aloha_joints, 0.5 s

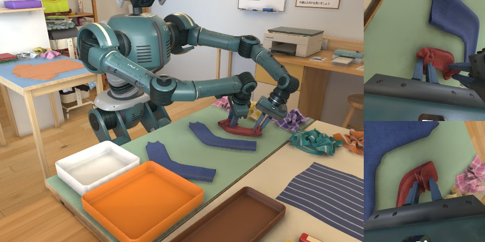R joints 69 -9 -77 56 -91 90 -171, 411 142 38, -38 22 -90, -72 54 44, 26. L joints 81 31 -99 61 116 -83 -36, 512 174 21, -33 -32 -89, -80 -40 44, 9. Torso joints 298. Base. Camera 1040 -816 565, -62 66 -42, 73 69 -1
[1.410, 0.544, -1.720, 1.071, 2.023, -1.445, -0.625, 0.08, 1.200, -0.159, -1.340, 0.974, -1.581, 1.574, -2.990, 0.23, 0.298, 0.000, 0.000, 0.000]

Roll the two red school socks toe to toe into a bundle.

[1.410, 0.543, -1.720, 1.070, 2.024, -1.446, -0.625, 0.06, 1.296, -0.076, -1.333, 1.175, -1.595, 1.634, -2.743, 0.33, 0.298, 0.000, 0.000, 0.000]
